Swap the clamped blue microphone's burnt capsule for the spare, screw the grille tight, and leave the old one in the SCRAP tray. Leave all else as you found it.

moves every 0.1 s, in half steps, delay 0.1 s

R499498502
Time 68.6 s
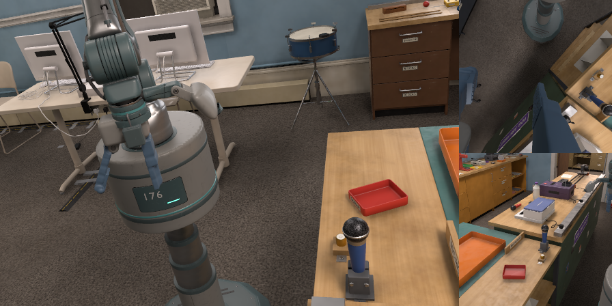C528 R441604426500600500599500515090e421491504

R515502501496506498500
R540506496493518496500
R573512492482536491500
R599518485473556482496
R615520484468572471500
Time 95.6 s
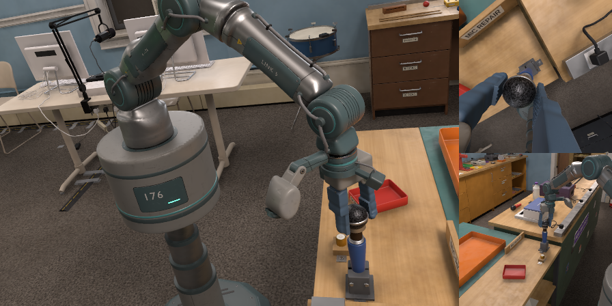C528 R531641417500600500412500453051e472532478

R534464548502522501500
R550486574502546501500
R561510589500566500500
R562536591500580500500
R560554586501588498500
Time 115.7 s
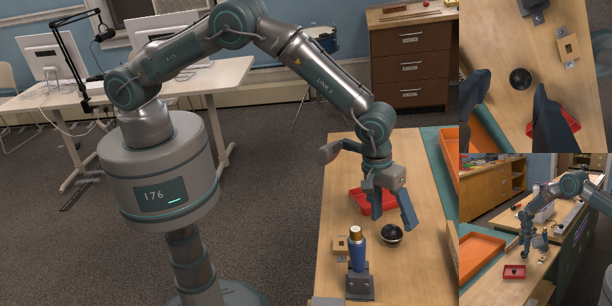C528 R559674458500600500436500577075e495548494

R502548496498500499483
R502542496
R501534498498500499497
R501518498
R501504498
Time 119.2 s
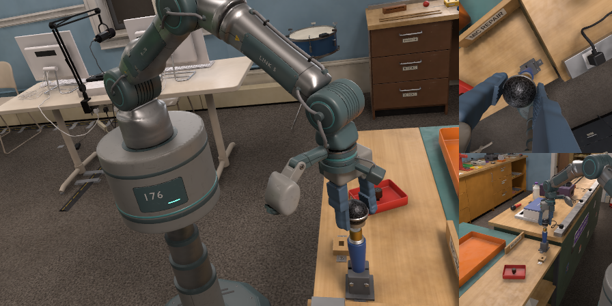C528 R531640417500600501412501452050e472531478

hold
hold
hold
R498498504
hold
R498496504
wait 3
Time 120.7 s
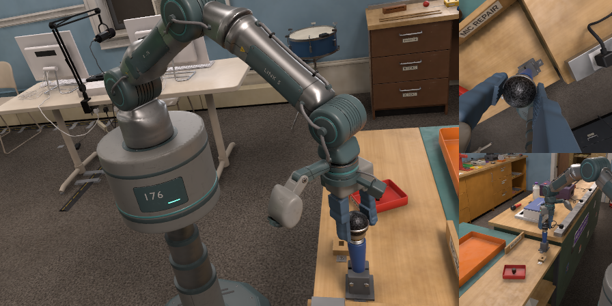C528 R531647417500600501412500452050e473535476

R496510503
hold
hold
R495502511500538500500
R493502519500576500500
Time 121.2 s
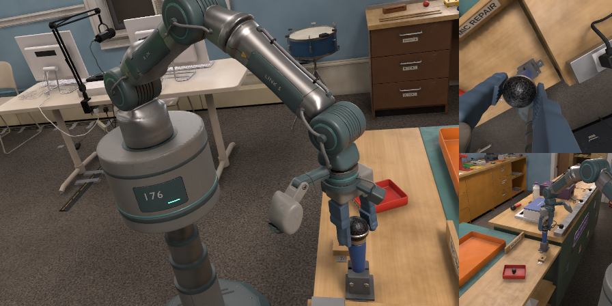C528 R531650417500600500412500452050e474536476

R495502524500604500500
R497502528502612501500
R504502529502618501500
R509502527503618499500
R513502524503618499500
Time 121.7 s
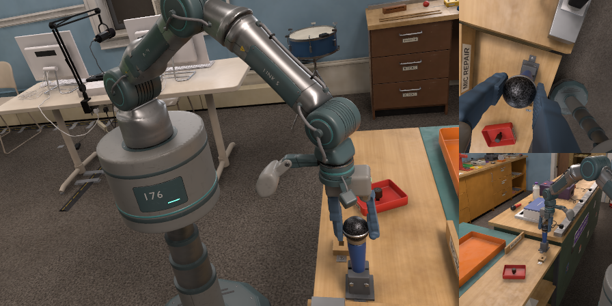C528 R530650422500600499406501535050e474533479

R516502521503618499500
R521502517503620499500
R523500512504620497500
R524500505504618497500
R522500500504618497500
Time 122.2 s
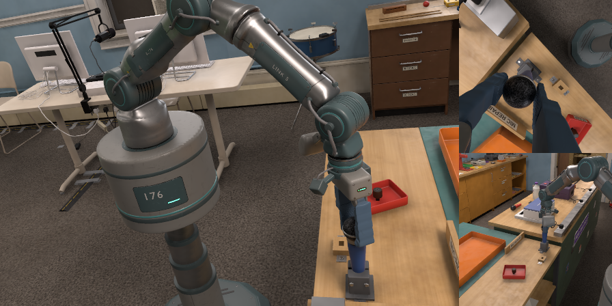C528 R535650426499600499485501599050e477534481

R521500495503618499500
R521500490501618498500
R516500486502620496500
R513500482500620496500
R506500479499620497500
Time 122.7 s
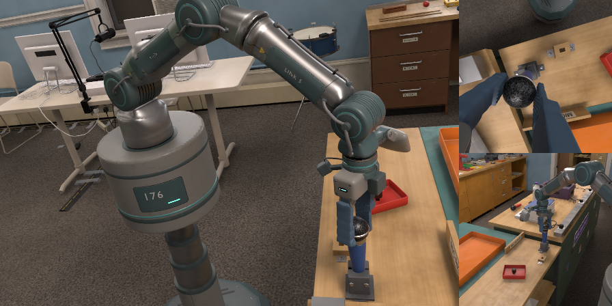C528 R541650424499600500578501562050e480539480

R502500479499618497500
R496500478499620497500
R491500478499620497500
R486500479498620499500
R482500482498620499500
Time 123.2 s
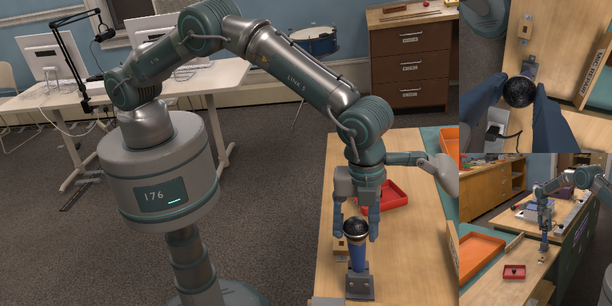C528 R542650417499600501593501462050e480544476

R478500487498620499500
R475500492498620499500
R472500497497618501500
R472498502499618502500
R472498506499614502500
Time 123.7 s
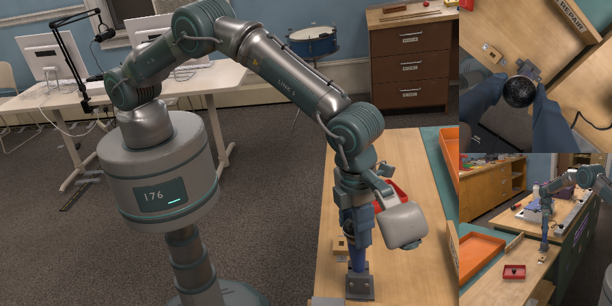C528 R537650413501600501513501401050e477543474

R475498510499602502500
R484498510499564502500
hold
hold
hold
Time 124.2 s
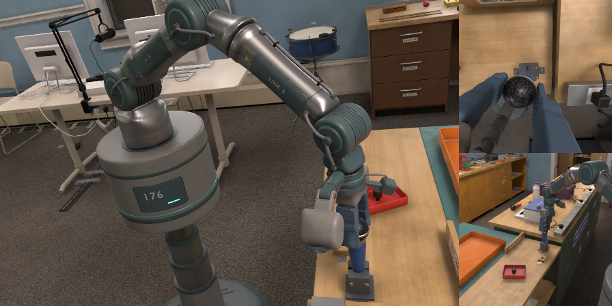C528 R533650414501600500447501415050e475539475

R496498503499500502516
hold
hold
hold
R503498499500480500500
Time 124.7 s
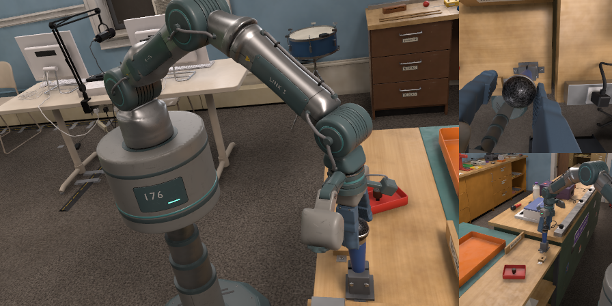C528 R533650414500600500446500416066e475539475

R507498490500448500500
R515498487500416500500
R520496492500398500500
R526496502501388498500
R527496509499386497500
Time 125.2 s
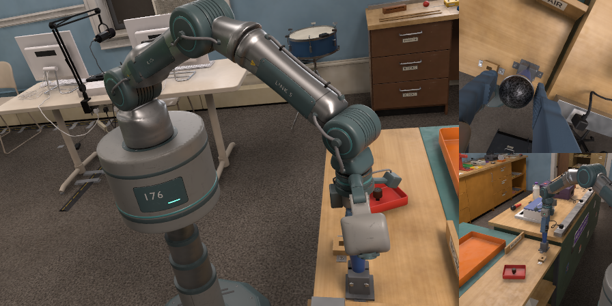C528 R536650412499600500495500400066e477543474

R524498514499386497500
R522496518499386497500
R518496522500386500500
R513496529500386500500
R507496530501386498500
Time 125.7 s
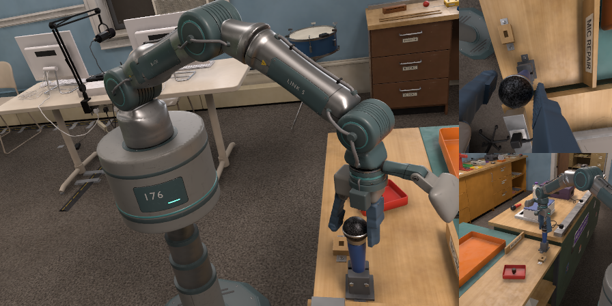C528 R543650415499600500583500444066e480546475

R502496532501386498500
R496496531501388498500
R488496532500388500500
R484496528500386500500
R479496525500386500500
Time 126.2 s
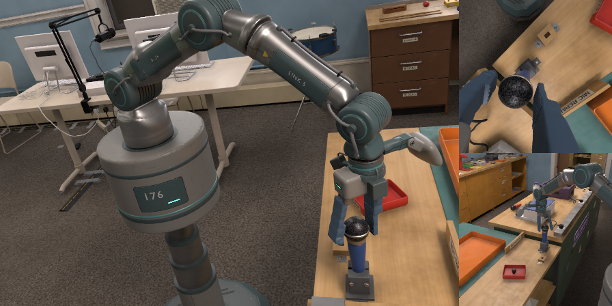C528 R543650423500600500591500541066e480540479

R474496521500386500500
R470496516500386500500
R468496511500386500500
R467496504502386501500
R468496497502386501500
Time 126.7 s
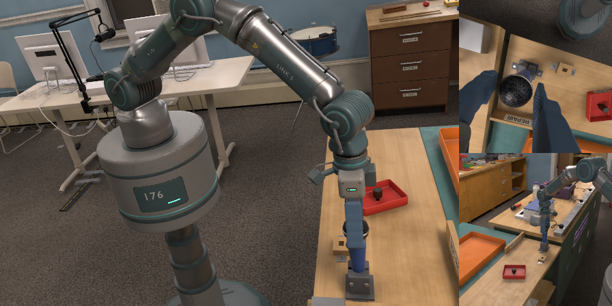C528 R537650428501600499513501599066e477533481

R470498492500386500500
R475498487499392502494
R482496482497404501500
R493496483500430500460
R497498492500466500460
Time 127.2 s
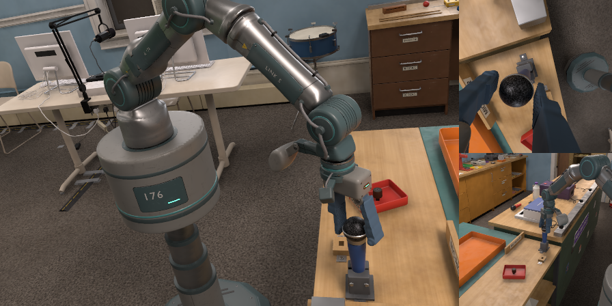C528 R531650425500600500426500567060e474532480

R496498503499490502460
R496498503499500502490
R501498507500524500490
R507498513500564500490
R514498516500598500500
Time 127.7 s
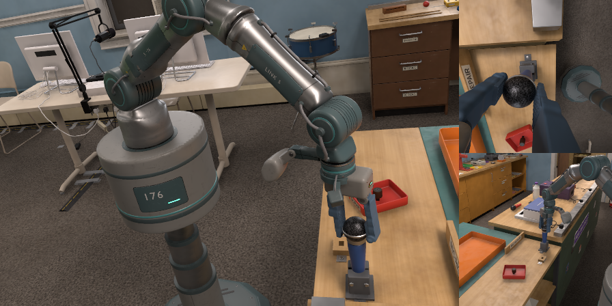C528 R531650423500600500419500559051e474532479

R519498516500616500500
R523498512501620498500
R524498505501622498500
R524498501502622496500
R523498494502622496500
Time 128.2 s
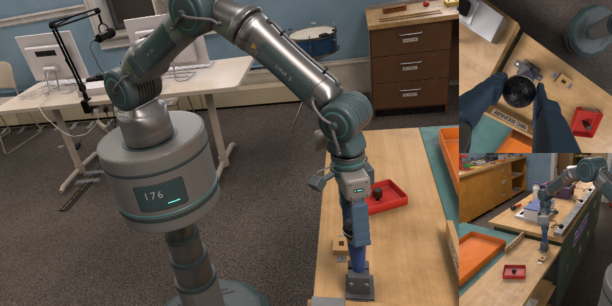C528 R536650426499600499505501600051e477535481

R519500489499622497500
R517500484499622497500
R512500481499622497500
R506500479499622497500
R501500476499624497500
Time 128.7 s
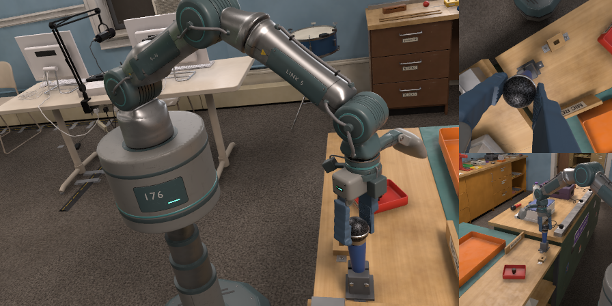C528 R542650422499600500591501542050e480541479

R495500475498624499500
R489500477498622499500
R483500480498622499500
R479500483497622501500
R475500487499624502500
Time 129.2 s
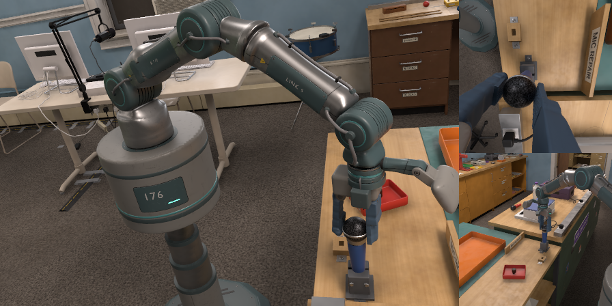C528 R541650416500600501579501439050e479544475

R472500493499622502500
R470498498499622502500
R471498504499618502500
R473498509499614502500
R479498510499586502500
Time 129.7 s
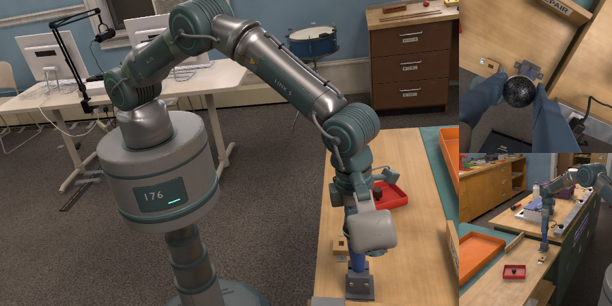C528 R535650413501600500483500401050e476541474

R487498507501544503500
hold
hold
R498498504498498499516
hold
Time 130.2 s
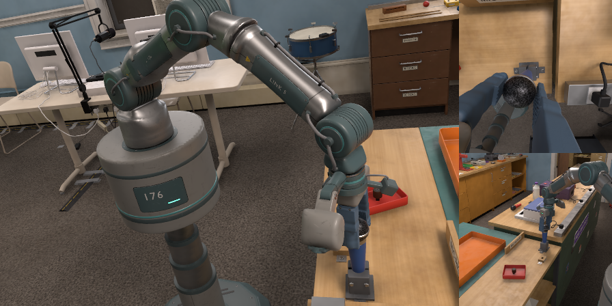C528 R533650414500600501446501416050e475539474

hold
hold
R499498502500494500500
R504498496500466500500
R511498487500432500500
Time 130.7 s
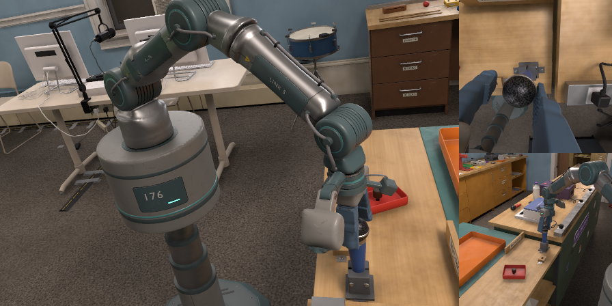C528 R533650414500600500448500415066e475539474

R519496489498406499500
R524496496498392499500
R527494504499388497500
R526496511501386498500
R521498515501386498500
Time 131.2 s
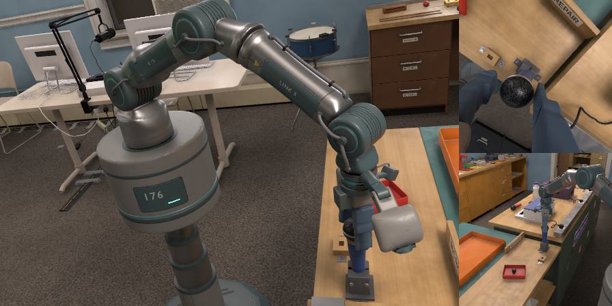C528 R538650413500600500525500403066e478544474

R521498521498386499500
R516496526499388497500
R512496530501388498500
R504496529500388500500
R500496531500388500500
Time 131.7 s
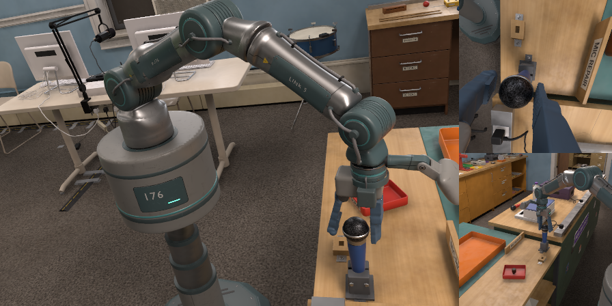C528 R543650418500600500595500470066e480545476

R493496532501388498500
R487496531501386498500
R480496526500386500500
R477496524500388500500
R473496518500388500500
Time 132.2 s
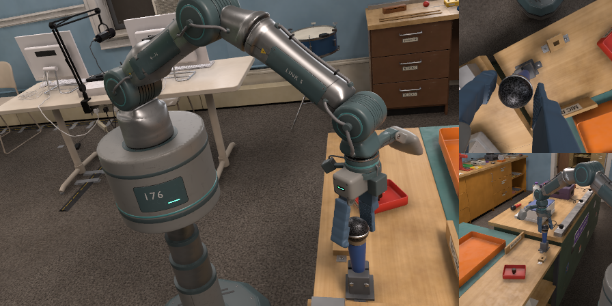C528 R542650425500600499576500565066e480538480

R470496514500388500500
R467498508502386501500
R468498502502386501500
R467496495499388502500
R471496490497390501494
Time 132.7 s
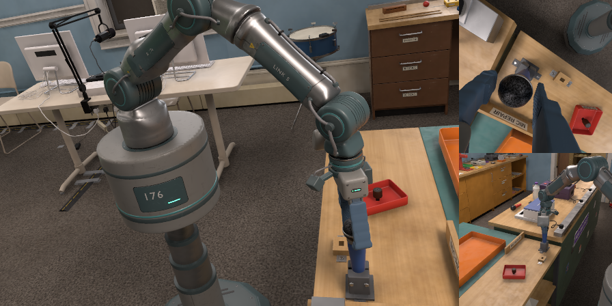C528 R536650428501600500495500600066e476533481

R479496485500398500500
R489498481500414500460
R494498486500448500460
R496498500499480502460
R496498503499498502490
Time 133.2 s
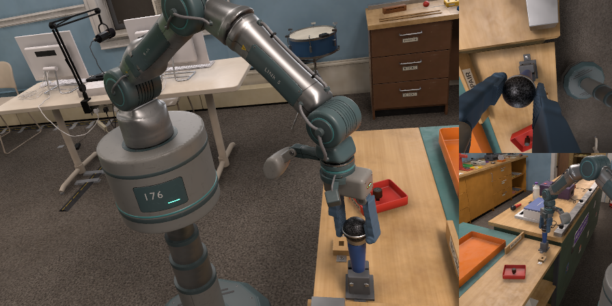C528 R531650423501600500419501559051e474532479

R498498504499508502490
R504498509500542500490
R511498514500582500500
R519498516502608501500
R522498513503616499500
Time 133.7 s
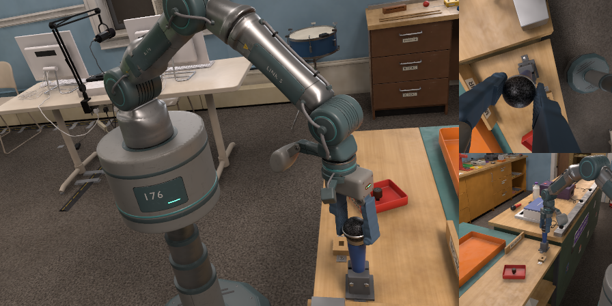C528 R532650425500600499438501579051e475532480

R523500507501620498500
R524500501502620496500
R522500496502622496500
R521500490501622498500
R518500487501622498500
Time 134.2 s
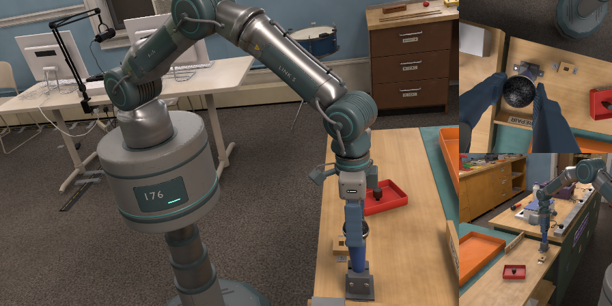C528 R539650426499600500539501592051e478536480

R513500482499622497500
R509500478499622497500
R503500477499622497500
R496500476498622499500
R491500478498622499500
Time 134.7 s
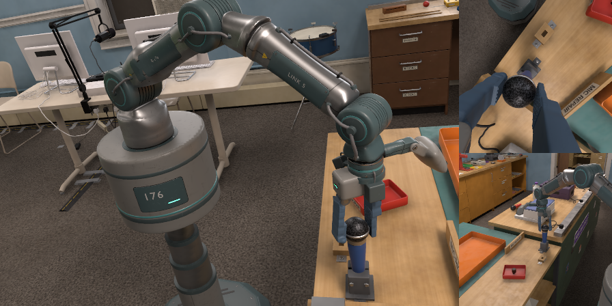C528 R543650420499600501600501509051e480543478

R484500479498622499500
R480500481497622501500
R476500486497622501500
R473500491499622502500
R470500496499622502500
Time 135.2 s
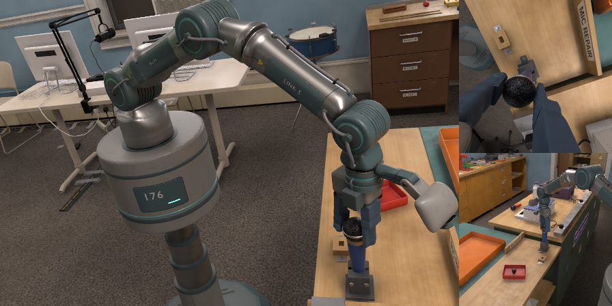C528 R540650414500600501554500416051e478544475

R470500503499620502500
R471500508499614502500
R474500512501602503500
R484500510501564503500
hold
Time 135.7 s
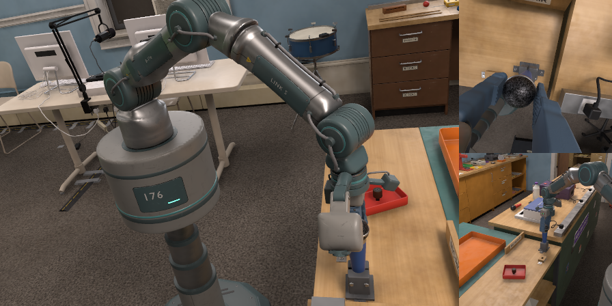C528 R533650414501600500456500410051e475540474

hold
R497498505500500500500
hold
hold
R497498505500498500515
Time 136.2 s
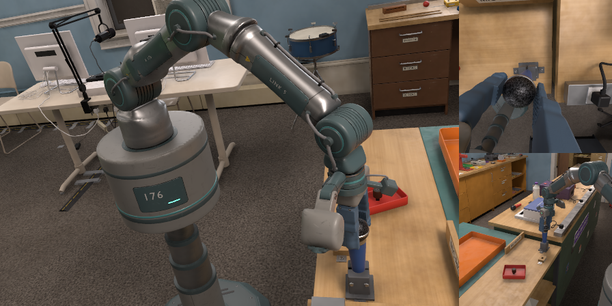C528 R533650414500600500446500416051e475539474

hold
hold
hold
R501498503500494500500
R506498496500462500500
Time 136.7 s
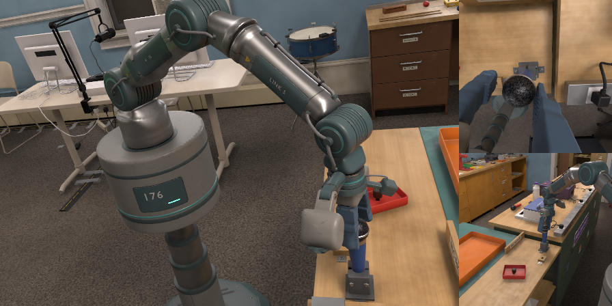C528 R533650414500600500446500416066e475539474

R513498488499426497500
R521498490499398497500
R525498495498384499500
R529496505498380499500
R527496513500380500500
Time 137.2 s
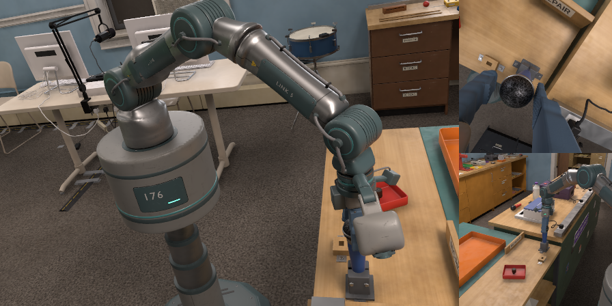C528 R537650412500600500509500400066e477544474

R524496519501380498500
R521496524501378498500
R514496530499378497500
R508496533499380497500
R499496533500380500500
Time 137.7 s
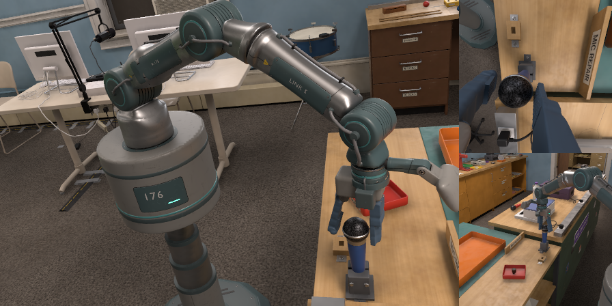C528 R543650417500600500592500462066e481545476

R495496533500380500500
R488496532500380500500
R483496530501380498500
R474498525502380501500
R470496519502380501500
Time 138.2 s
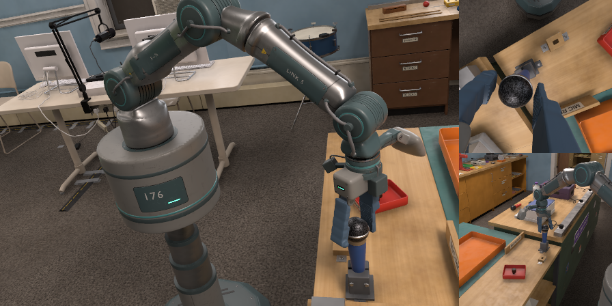C528 R542650425500600499578500563066e480539480

R469496513500380500500
R467496508500380500500
R465498503500380500500
R467496495500380500500
R469496487499380502500
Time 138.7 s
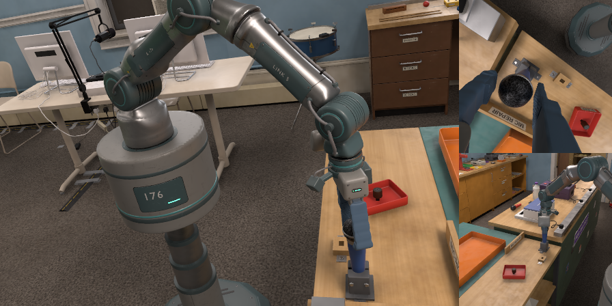C528 R535650427501600500482500598066e476533481

R473496482499382502494
R484498479499390502500
R493498479500406500460
R497498487500444500460
R496498498500478500460
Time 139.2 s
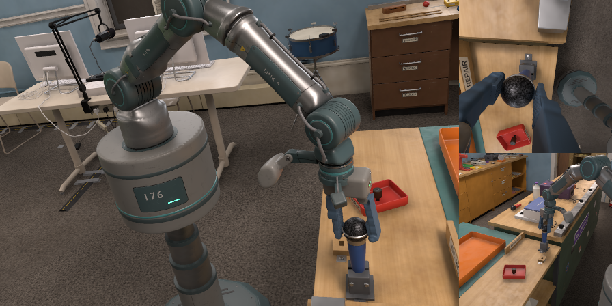C528 R530650422500600500408500538051e474533478

R496498503497498501490
R498498504499508502490
R501498512500542500490
R507498517500578500500
R513498520500604500500
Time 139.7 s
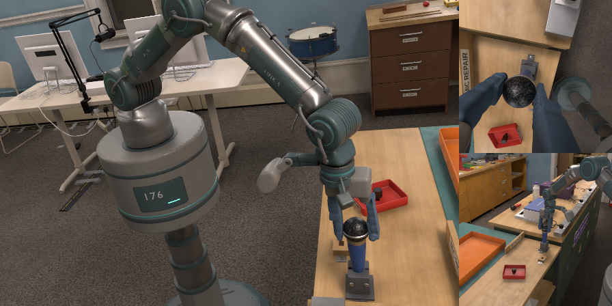C528 R530650422500600500408500540051e474533478

R517498520501614498500
R520498514501616498500
R521498511501616498500
R522498504501618498500
R522498500502618496500
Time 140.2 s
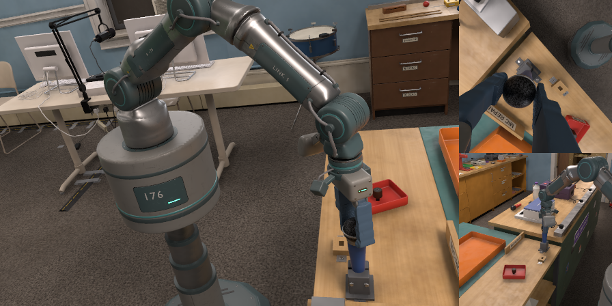C528 R535650426499600499483501598051e477534481

R521498495502618496500
R519498489499616497500
R516498486499618497500
R511498483499618497500
R508498479499618497500
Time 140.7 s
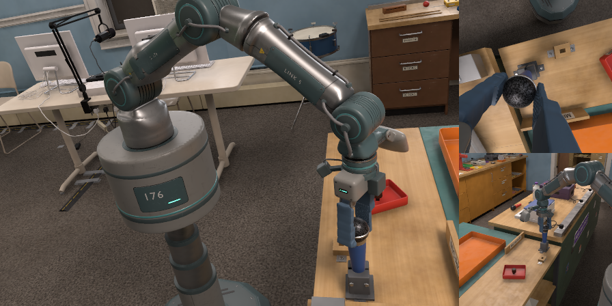C528 R541650424499600500577501564051e480539479

R502498479499618497500
R496498478498618499500
R491498478498616499500
R487498480498616499500
R484498483498612499500
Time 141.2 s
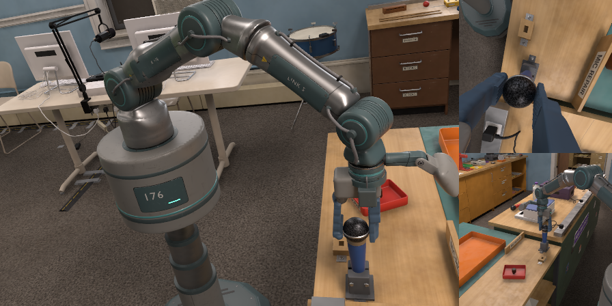C528 R542650417500600501594501465051e480544476

R483498489499594502500
R483498494499576502500
R484498496499566502500
R483498498500566500500
R482498500500566500500
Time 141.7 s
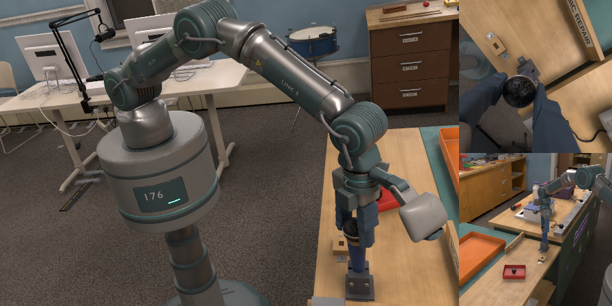C528 R539650414500600501541500409051e478544474

R483498503499566502500
R482498504499566502490
R484498505499562502490
R487498504500540500490
hold
